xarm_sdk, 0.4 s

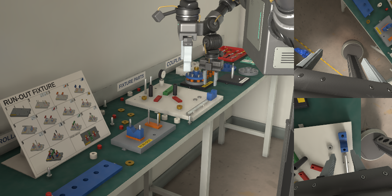R 211 -484 91, 0 0 -100, -90 45 0, 42. L 399 329 442, 0 0 -100, 0 -100 0, 110. Base. Camera 487 1482 781, 2 -93 -37, -100 -2 0
right.set_servo_cartesian([211.5, -484.1, 91.5, -179.9, -0.1, -116.4])
right.set_gripper_position(323)
left.set_servo_cartesian([399.1, 329.2, 442.4, 180.0, 0.0, 0.0])
left.set_gripper_position(850)
base.move(0.0, 0.0, 0.0)

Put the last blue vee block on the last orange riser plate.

right.set_servo_cartesian([198.8, -500.7, 80.7, -180.0, 0.0, -121.7])
left.set_servo_cartesian([400.0, 329.6, 441.9, 180.0, 0.0, 0.0])
